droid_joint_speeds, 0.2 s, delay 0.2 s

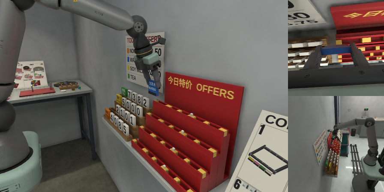R joints 13 13 0 96 6 51 -17, 579 -111 260, 34 0 -94, 1 -100 0, 57. Torso joints 504. Base. Camera 184 -683 408, 50 82 -28, 85 -52 0

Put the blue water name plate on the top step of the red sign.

[0.08, 0.10, -0.01, 0.00, 0.05, -0.08, -0.13, 0.57, 0.000, 0.000, 0.000, 0.00]
